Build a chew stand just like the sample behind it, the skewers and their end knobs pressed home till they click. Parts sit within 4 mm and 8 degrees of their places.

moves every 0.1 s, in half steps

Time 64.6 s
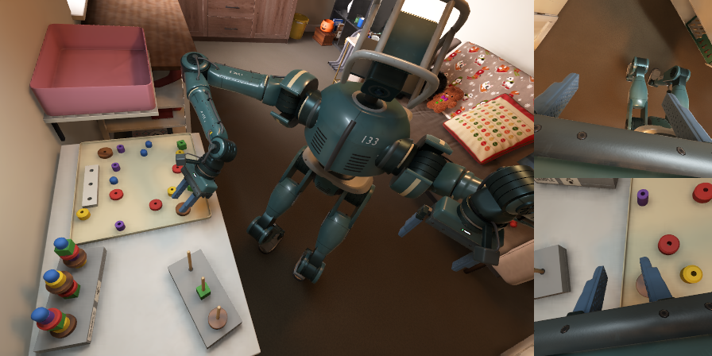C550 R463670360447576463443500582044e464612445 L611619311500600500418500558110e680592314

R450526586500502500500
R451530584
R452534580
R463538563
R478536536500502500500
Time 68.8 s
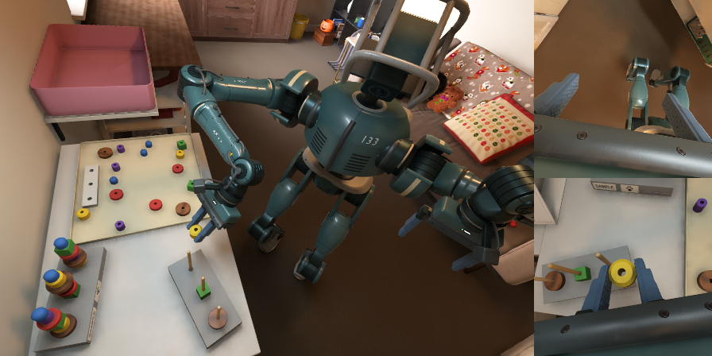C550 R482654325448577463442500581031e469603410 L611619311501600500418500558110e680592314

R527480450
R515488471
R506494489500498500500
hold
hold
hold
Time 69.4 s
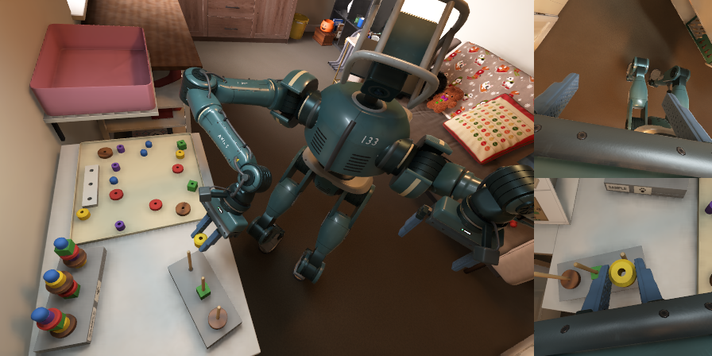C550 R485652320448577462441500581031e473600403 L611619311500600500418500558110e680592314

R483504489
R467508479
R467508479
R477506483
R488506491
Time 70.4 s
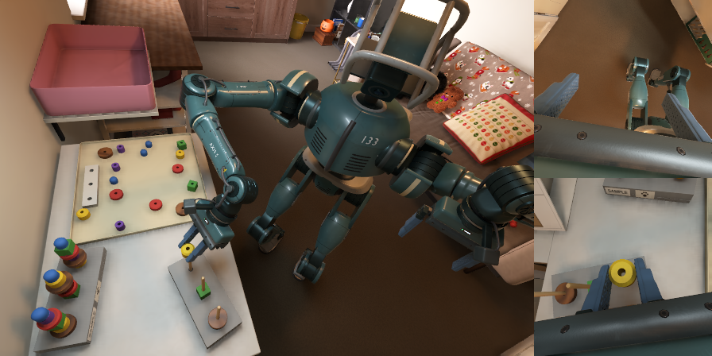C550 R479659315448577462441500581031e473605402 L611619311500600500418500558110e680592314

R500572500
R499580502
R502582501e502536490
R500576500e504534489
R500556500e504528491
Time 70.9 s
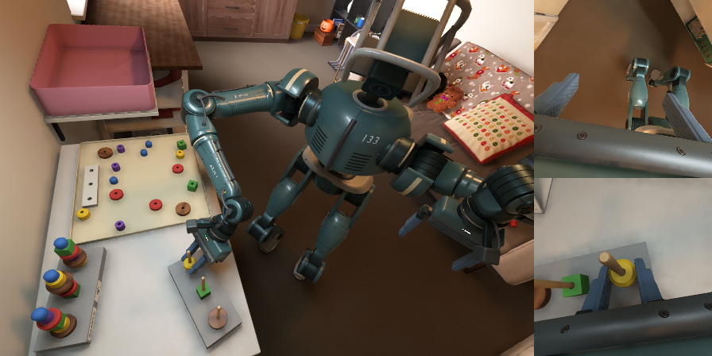C550 R478680315448577462441500581031e473615399 L611619311500600500418500558110e681591314

R502534501e502516494
R499514502
hold
hold
hold
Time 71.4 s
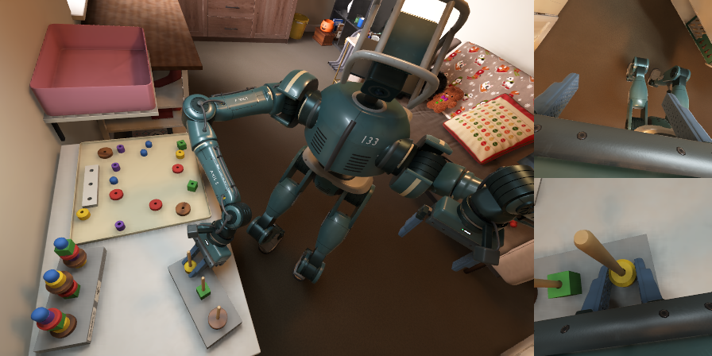C550 R479684315448576462441500581031e474617399 L611619311500600500418500558110e680592314

R500502500500500500510
hold
hold
hold
R501486503
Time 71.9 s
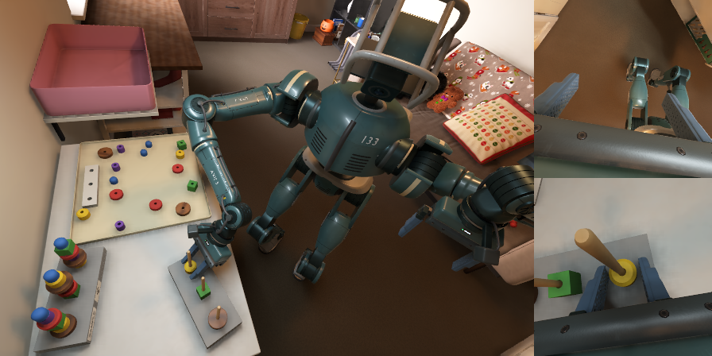C550 R479684316448576462441500581041e474617399 L611619311500600500418500558110e680592314

R506460507
R512432509
R517416511
R517408513
R515408516502502501500
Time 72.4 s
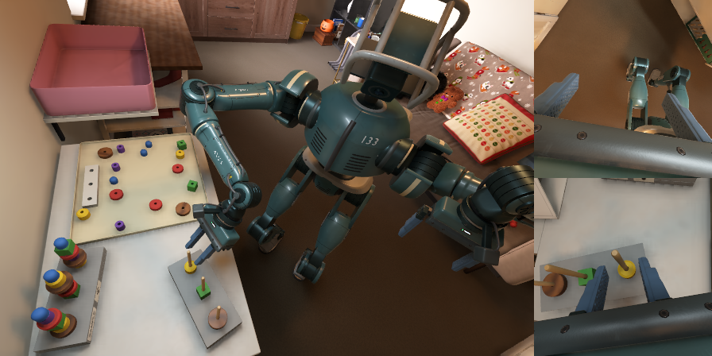C550 R482663319448576462441500581041e472608402 L611619311500600500418500558110e680592314

R506426534502506501500
R490458565500510500500
R476488585500514500500e475488565
R471510594500516500500e475500572
R468520595500516500500e478508575
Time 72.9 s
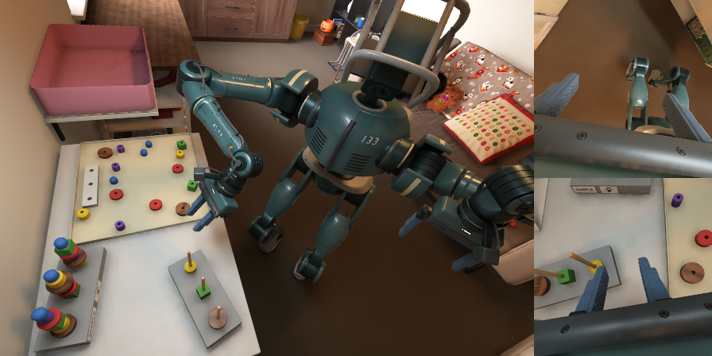C550 R478657339444576468450500587041e467603416 L611619311500600500418500558110e680591314

R466524596502516501500
R466522596502516501500
R468524595501516498500
R468524595500516500500
R468522595502516501500
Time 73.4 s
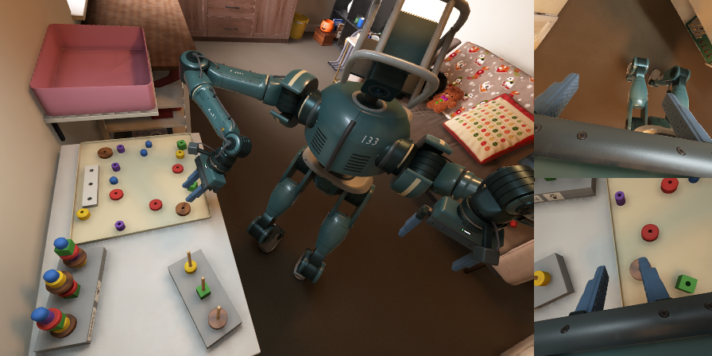C550 R469663366440576476464500593041e464608440 L611619311500600500418500558110e680592314

R468522595500516500500
R468522597500516500500
R468522595502516501500
R468522595502516501500
R468522595500516500500
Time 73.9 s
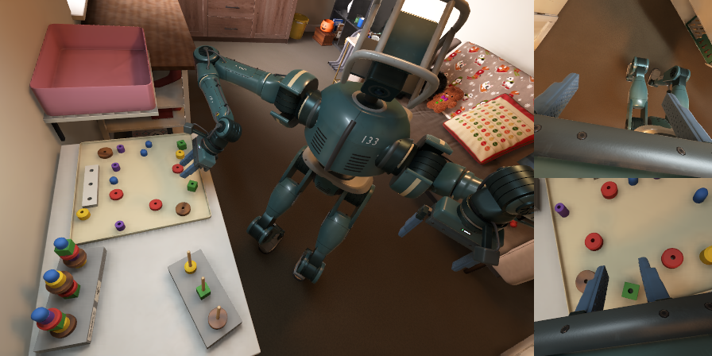C550 R459669392437576486478500598041e470615468 L611619311500600500418500558110e680592314

R468520595500516500500
R468522595500516500500
R468522595500516500500e572524587
R468524595500516500500e577524580
R470526591500514500500e577520568
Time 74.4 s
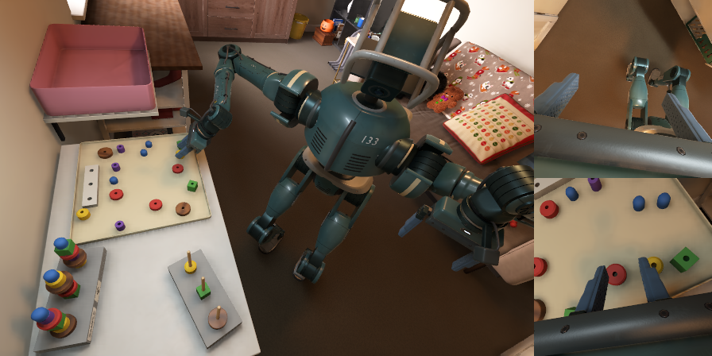C550 R451675416436576494492501600041e488622494 L611619311500600500418500558110e680592314

R477532572502512501500e557512547
R486534544
R493528519500504500500
hold
R500502500
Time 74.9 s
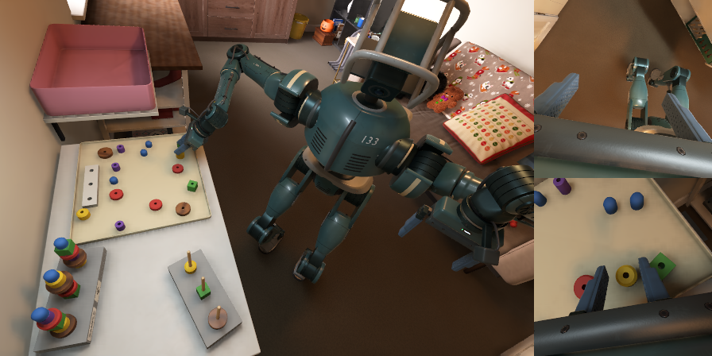C550 R447682428435576499498500600041e496623500 L611619311500600500418500558110e680592314

hold
hold
R498518499
R498536499
R497538501
R500532500e482486487
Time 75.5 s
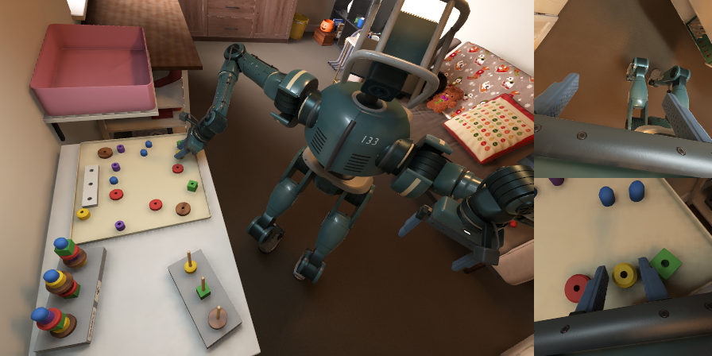C550 R447688427435576499498500600041e494622499 L611619311500600500418500558110e680592314

R500524500
R500516500
R500508500
R500502500
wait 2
R500500500500500500460
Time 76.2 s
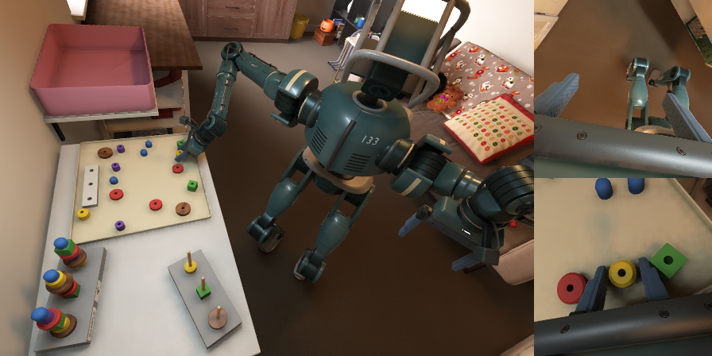C550 R447692427435576499498500600041e491621497 L611619311500600500418500558110e680591314

hold
hold
hold
hold
hold
R500486500
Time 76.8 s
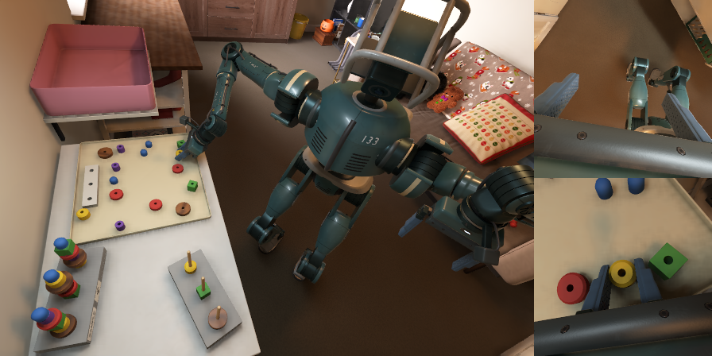C550 R447692427435576499498500600031e491621497 L611619311500600500418500558110e680591314

R500458500
R506438485500498500500
R516432463500496500500
R526444437500492500500
R534464417500490500500
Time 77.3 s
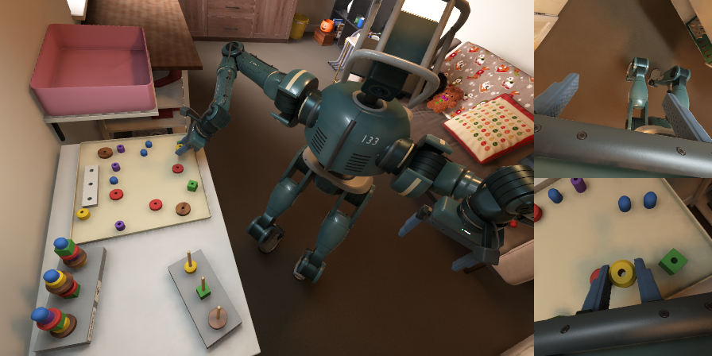C550 R450677420436576496495500600031e489620495 L611619311500600500418500558110e680591314

R539478408500488500500
R540484406500488500500
R540484406500488500500
R541482404500488500500
R541482404500488500500e452478384
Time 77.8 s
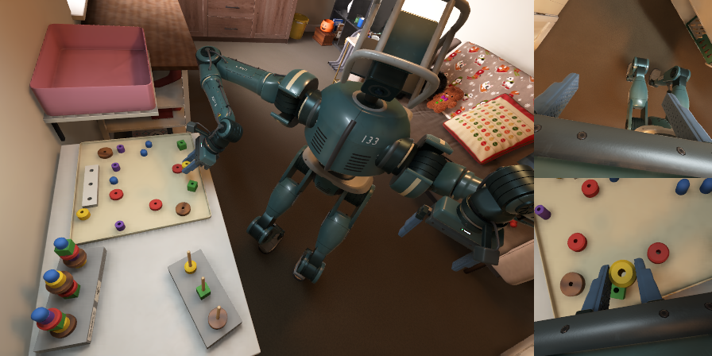C550 R462672394436576489483500599031e470617468 L611619311501600500418500558110e680591314

R540482406500488500500e462474385
R540482406500488500500e475476386
R541482404500488500500e482478389
R541482404500486500500e494480393
R540484406500486500500
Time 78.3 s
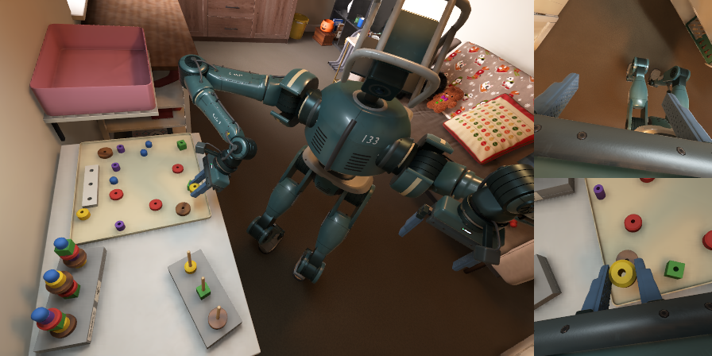C550 R472667370438576483473500596031e464610436 L610618311500600500418500558110e680591314

R540482406498488499500
R541480404498488499500
R542482405500488500500
R542482405500486500500
R540482406498486499500
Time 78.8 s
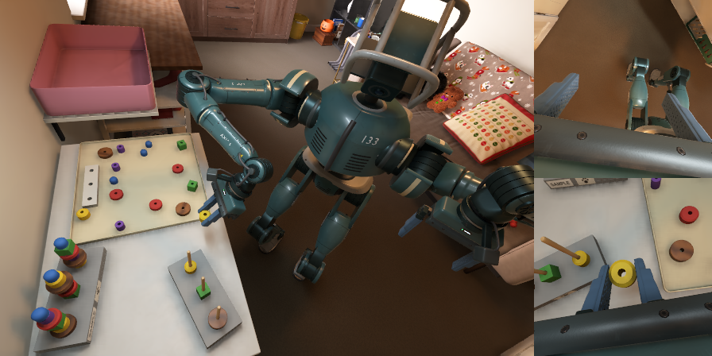C550 R485662341440576475461499592031e469607410 L611619311500600500418500558110e680591314

R540482406498488499500e537486424
R541482404500488500500
R541482404500486500500
R540482406498486499500
R540482406498488499500
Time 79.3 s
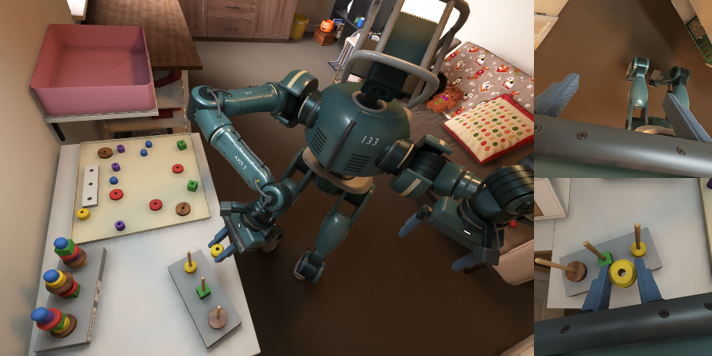C550 R497657314444577469450499587031e481605390 L611619311501600500418500558110e680592314

R542482407497488501500
R540482406497488501500
R533484418498488499500
R525488441500492500500
R513492466499494502500
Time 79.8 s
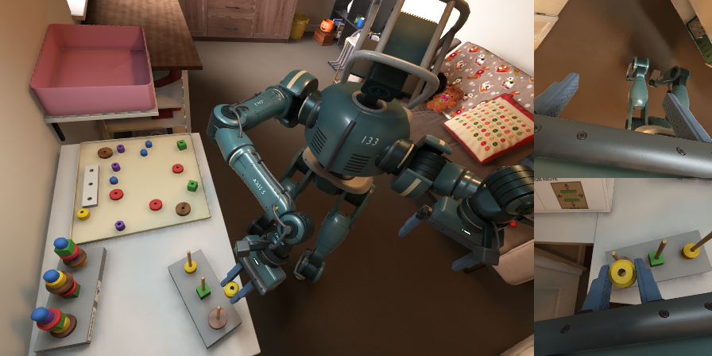C550 R507652292448577463442499582031e496606375 L611619311501600500418500558110e680592314

R505498487
hold
hold
hold
hold
R481502488
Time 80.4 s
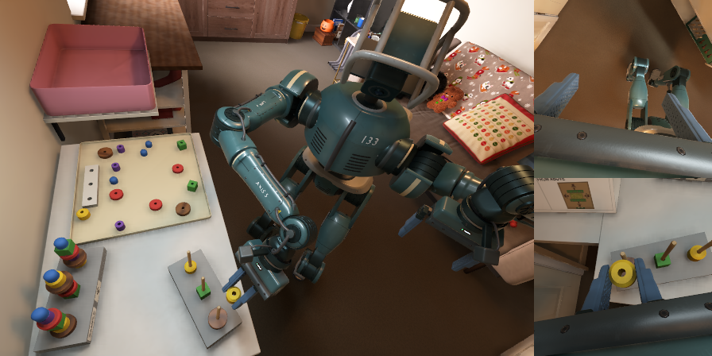C550 R508652290448576462441500581031e497606374 L611619311500600500418500558110e680592314

R465504478
R465506478
R475506482e503500499
R486506491
R497506497
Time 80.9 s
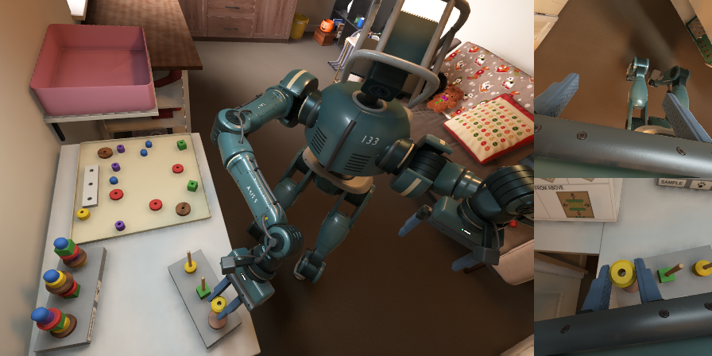C550 R501654285448576462441499581031e497607374 L611619311500600500418500558110e680591314

R500512500
R500518500
R500534500
R500550500
R500564500
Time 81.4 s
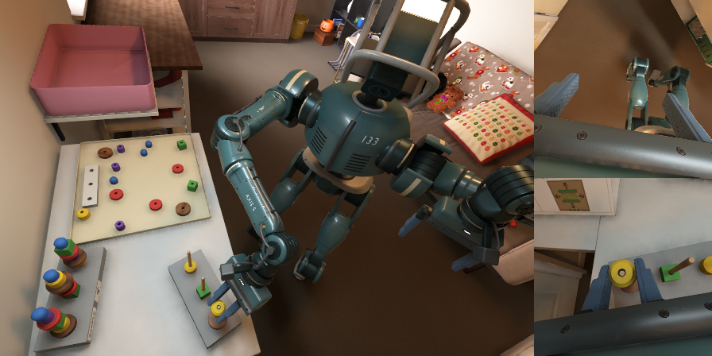C550 R500663285448576462441499581031e497611373 L611619311500600500418500558110e680591314

R501572503
R499574502
R500566500
R502548501
R500528500
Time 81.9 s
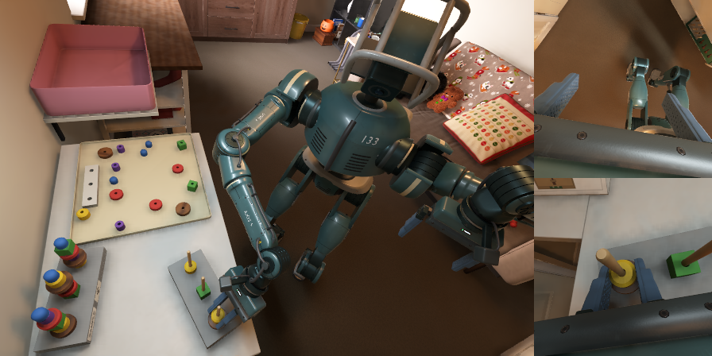C550 R501680285448576462441499581031e499621372 L611619311500600500418500558110e680591314

R500512500
hold
hold
R500500500500500500521
hold
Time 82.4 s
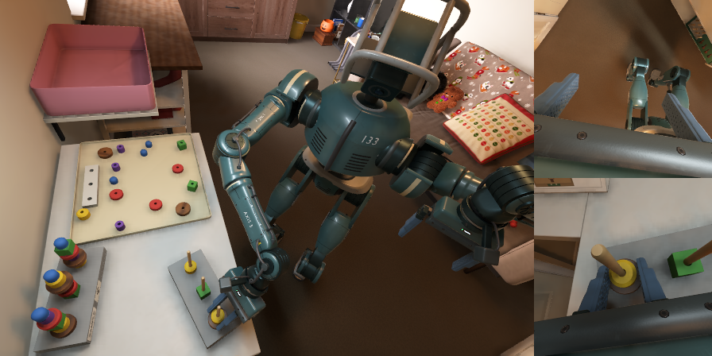C550 R501681285448576462441500581040e499622372 L611619311500600500418500558110e680591314

hold
hold
R502494501
R507472505e495480502
R510446508e490462503
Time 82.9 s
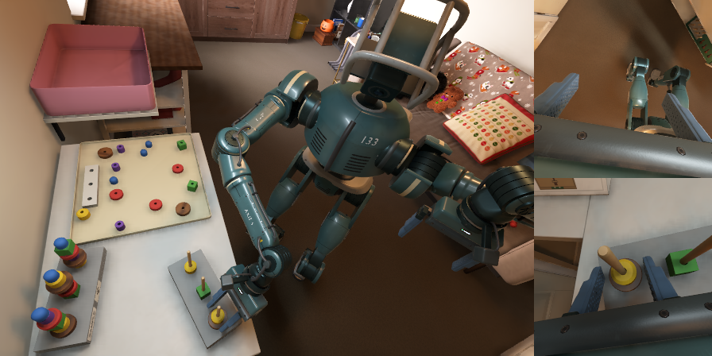C550 R501677286448576462441500581052e498620372 L611619311501600500418500558110e680592314

R515426512
R518412515
R509410522
R492418531500502500500
R465448549
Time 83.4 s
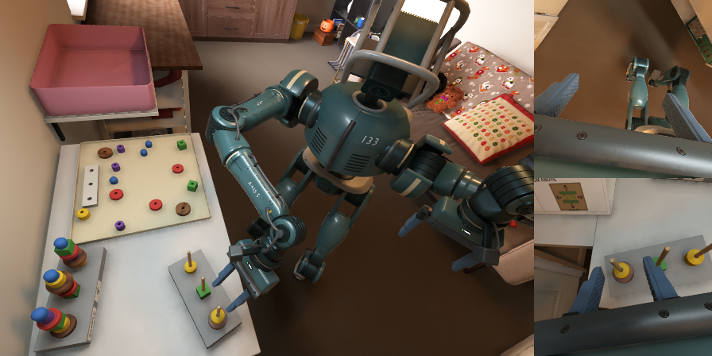C550 R503654293447576462441500581052e494607376 L611619311500600500418500558110e680592314

R435476563501502498500e439476558
R421492568501502498500
R420498570500502500500
R421500568502504501500
R419500568
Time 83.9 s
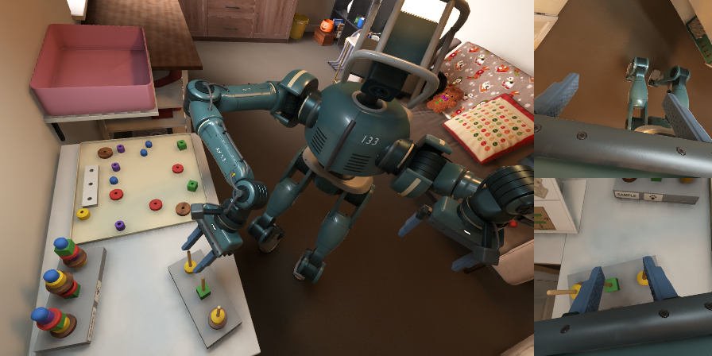C550 R483652310447576463443500582052e476604396 L611619311500600500418500558110e680592314

R419506568500502500500
R420512570500502500500
R423520569e469506582
R423526567500504500500
R424528565
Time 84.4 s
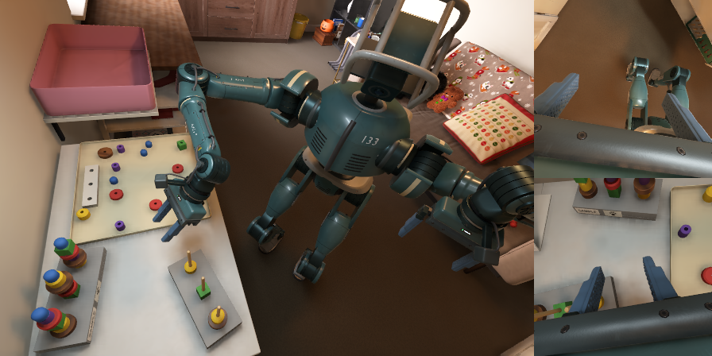C550 R459657330446576464445500584052e466607419 L611619311500600500418500558110e680592314

R424530565
R423530567502502501500
R423530567
R423532567500504500500
R423530567
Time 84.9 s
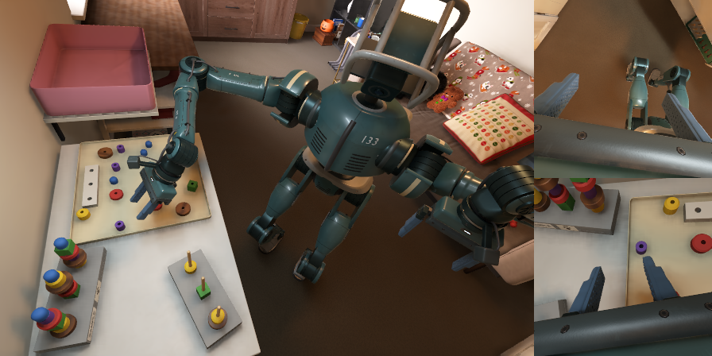C550 R437665349445576466447500585052e463612440 L611619311500600500418500558110e680592314

R424530565500502500500
R424530565500502500500e507508554
R424530565500502500500e508504546
R424528565500502500500
R425532563500502500500
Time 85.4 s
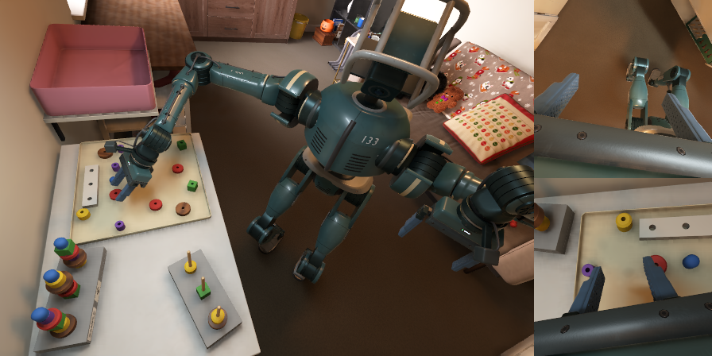C550 R415674367445576467448500586052e465615455 L611619311500600500418500558110e680592314

R432538560500502500500
R454540542500502500500
R477536521
R492520505
R497506501
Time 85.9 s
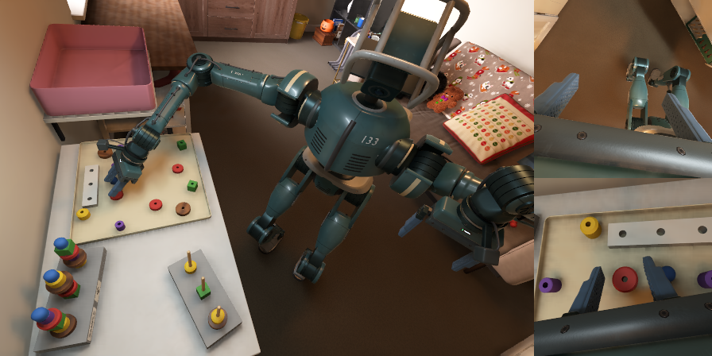C550 R406682375445577467449500586052e466618458 L611619311500600500418500558110e680592314

R500500500
hold
R503502499
R505516498
R508532497
R505538498
R503534499
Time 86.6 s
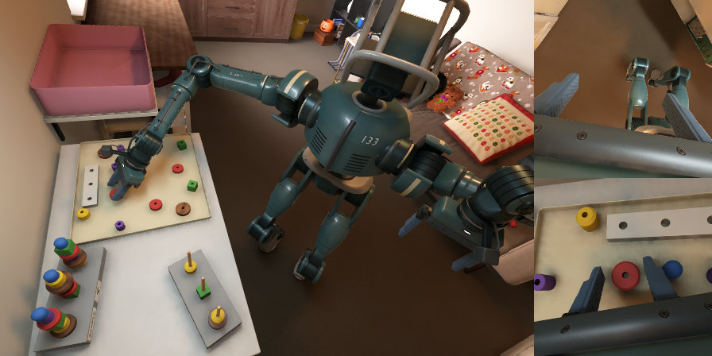C550 R408687374445577467449500586052e466619457 L611619311500600500418500558110e680592314

R500526500
R500516500
R500508500
hold
hold
R500502500500500500460
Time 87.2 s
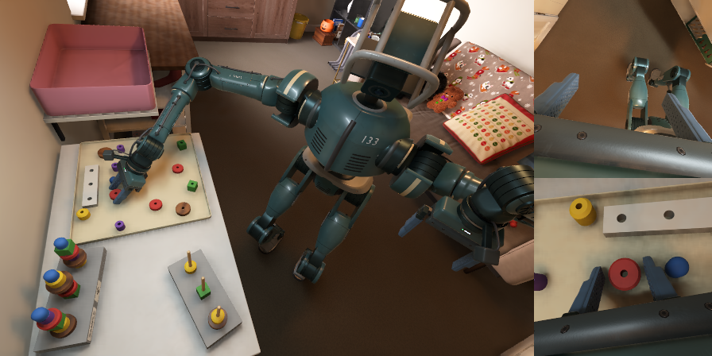C550 R408692374444576467449500586052e466620456 L611619311500600500418500558110e680592314

R500502500500500500460
R499502502500500500460
R499502502500500500460
hold
hold
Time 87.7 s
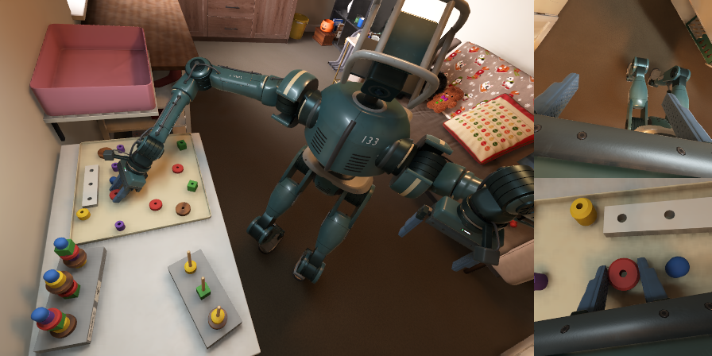C550 R408692374444576467449500586038e466620456 L611619311500600500418500558110e680592314

R499488502
R499460502
R511434489500500500500
R528424476
R546432462e498478493 Le502500501
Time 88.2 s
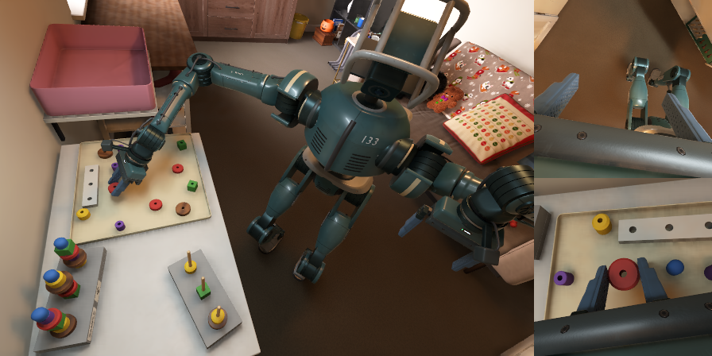C550 R412678371444576467449500586038e466618458 L611619311500600500418500558110e680592314

R565450448500498500500
R575462438
R577466437500498500500
R579464438500496500500
R578464440
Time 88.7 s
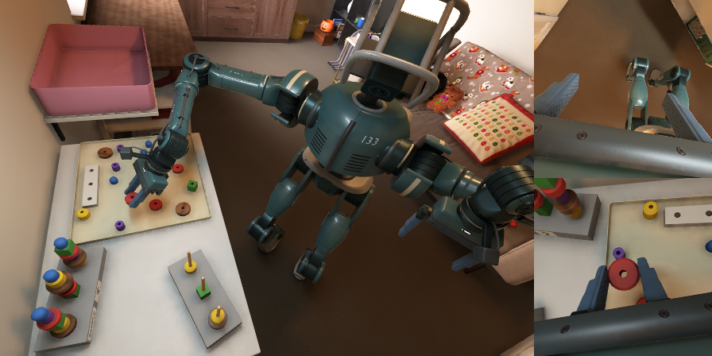C550 R433667355445576466447500585038e464614449 L611619311500600500418500558110e680591314

R576464439501498498500e495476440
R576466439501498498500
R579464438500496500500
R578464440
R578466440500498500500
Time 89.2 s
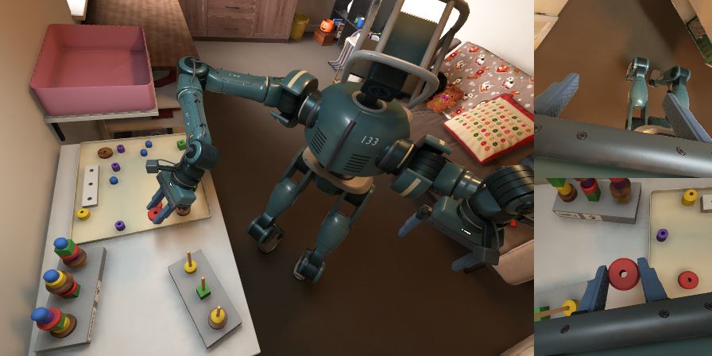C550 R453658340446576465445500584038e464608431 L611619311501600500418500558110e680592314

R579470438500498500500
R580478436500496500500
R580484434e526480414
R582492435500498500500
R582496437500498500500
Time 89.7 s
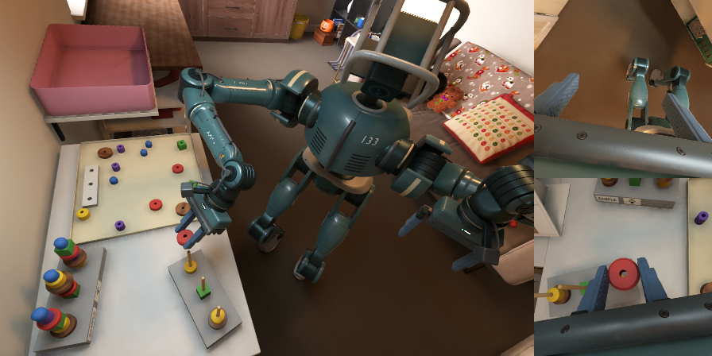C550 R478652320447576464443499582038e470604408 L611619311500600500418500558110e680591314

R582500437500496500500
R582500437
R572502446498498499500
R552502460498498499500
R528500476
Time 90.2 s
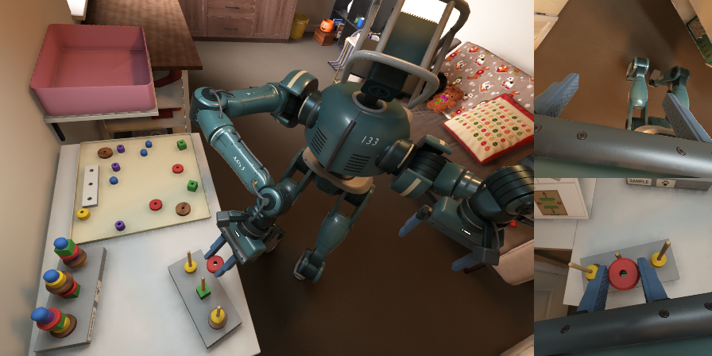C550 R497652306448576462441500581038e482604389 L611619311501600500418500558110e680591314

R512498492500498500500
hold
hold
hold
R480502486
R462506475
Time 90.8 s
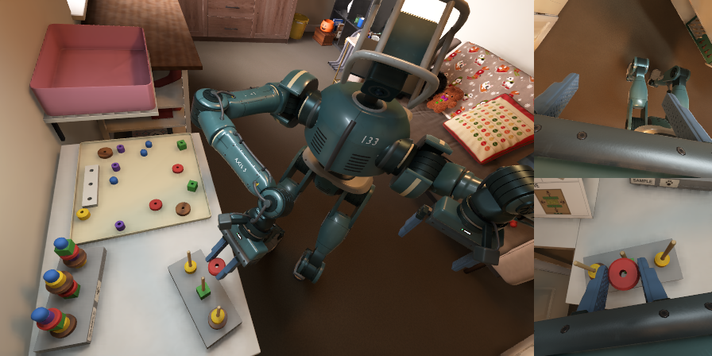C550 R496652304448576462441500581038e483604388 L611619311500600500418500558110e680592314

R464508476
R473506481
R485506490
R495508496e500500500
R500512500e500500500
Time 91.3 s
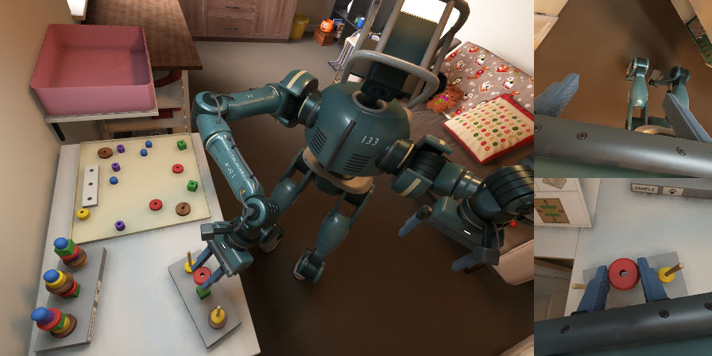C550 R489654300448576462441500581038e483606387 L611619311500600500418500558110e680591314

R502518501e501504498
R500540500
R500560500
R500578500
R500582500
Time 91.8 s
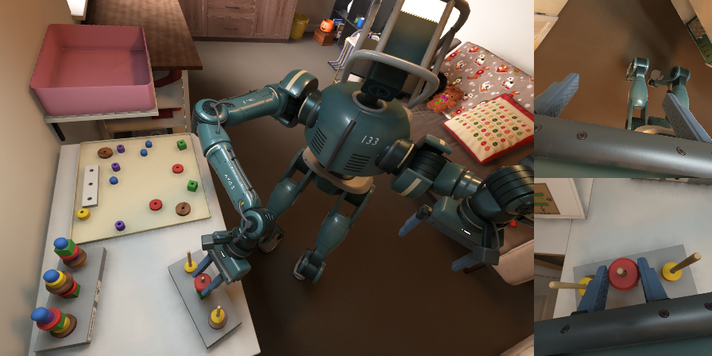C550 R490667300448576462441500581038e483612386 L611619311500600500418500558110e680591314

R500564500
R501538503
R502518501
R500506500
hold
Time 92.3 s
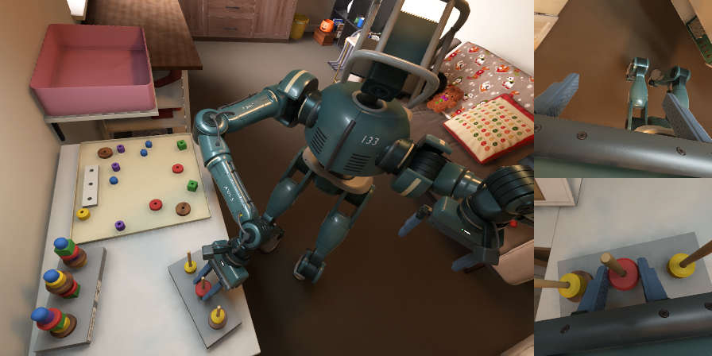C550 R490677300448576462441500581038e483618385 L611619311500600500418500558110e680591314

hold
R500500500500500500522
hold
hold
hold
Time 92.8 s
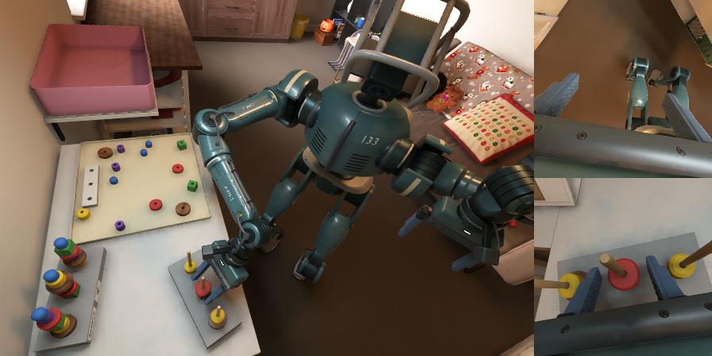C550 R489677300448576462441500581060e483618385 L611619311500600500418500558110e680591314

hold
hold
R503484503
R510458508
R517434511
R520416514e497452507
